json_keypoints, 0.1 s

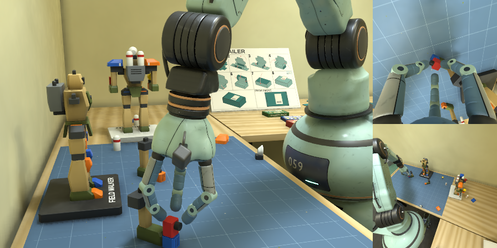R 500 188 844, 11 -7 -99, 50 -86 11, 28, tips 0 -22 146, 19 11 147, -19 11 147. Base. Camera 719 646 1099, -45 -86 -23, -89 46 0
{"arm": {"points": [486.9, 195.9, 963.0, 487.7, 208.1, 841.3, 511.7, 167.0, 846.7], "thumb": [0.0, -22.0, 146.4], "index": [18.8, 10.9, 147.0], "middle": [-19.4, 10.9, 146.7]}, "base": [0.0, 0.0, 0.000]}

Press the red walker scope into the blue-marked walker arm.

{"arm": {"points": [489.4, 194.6, 965.2, 490.8, 203.6, 844.1, 510.0, 170.9, 847.9], "thumb": [0.0, -17.0, 146.4], "index": [14.3, 8.2, 146.9], "middle": [-15.0, 9.2, 146.7]}, "base": [-0.1, 0.1, 0.000]}
